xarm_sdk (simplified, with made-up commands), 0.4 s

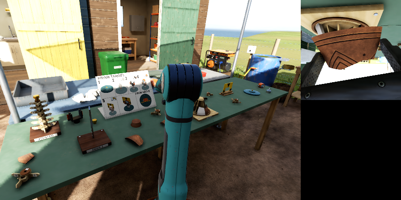R 404 -561 103, -29 -74 -61, 96 -21 -20, 98. Base. Camera -176 396 599, 62 -66 -41, -72 -69 3
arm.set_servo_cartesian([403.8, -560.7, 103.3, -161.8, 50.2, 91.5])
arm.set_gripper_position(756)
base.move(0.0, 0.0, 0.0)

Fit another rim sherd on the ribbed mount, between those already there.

arm.set_servo_cartesian([364.2, -596.9, 71.7, -173.0, 56.3, 75.6])
arm.set_gripper_position(669)
base.move(-0.1, -0.1, 0.0)
